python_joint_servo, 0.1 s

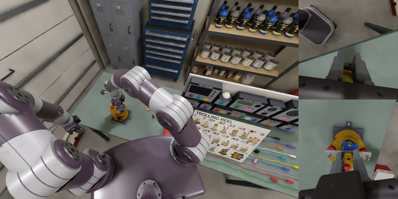R joints -37 42 27 69 0 43 142, 442 99 198, 0 0 -100, -96 26 0, 22. L joints 32 1 45 109 0 24 -92, 304 341 240, 0 0 -100, 87 50 0, 22. Torso joints 890. Base. Camera 10 -13 892, 53 -12 -84, -22 -98 0
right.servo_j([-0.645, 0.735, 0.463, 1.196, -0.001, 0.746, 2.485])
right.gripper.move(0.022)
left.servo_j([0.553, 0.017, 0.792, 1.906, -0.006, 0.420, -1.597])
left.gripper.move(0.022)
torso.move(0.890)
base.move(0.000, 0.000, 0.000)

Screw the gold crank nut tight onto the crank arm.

right.servo_j([-0.644, 0.732, 0.466, 1.200, 0.004, 0.736, 2.876])
right.gripper.move(0.000)
left.servo_j([0.553, 0.018, 0.791, 1.905, -0.006, 0.421, -1.597])
